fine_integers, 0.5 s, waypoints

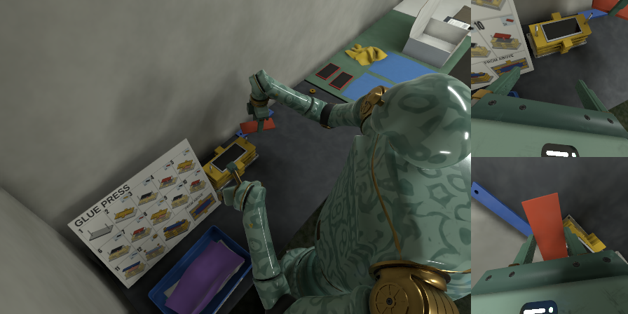R 402 -426 140, 0 -1 -100, -43 90 -1, 55. L 414 -88 181, 28 -55 -78, -89 -46 1, 110. Base. Camera 315 383 992, 13 -59 -80, -98 -21 0
40199,-42557,13956,6923,-30591,126,5483,41424,-8770,18139,22918,-13825,7884,10999,0,0,0

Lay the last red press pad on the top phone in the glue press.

47722,-31079,13132,12876,-28718,117,4147,41414,-8758,18156,22912,-13831,7893,10999,1,-3,0
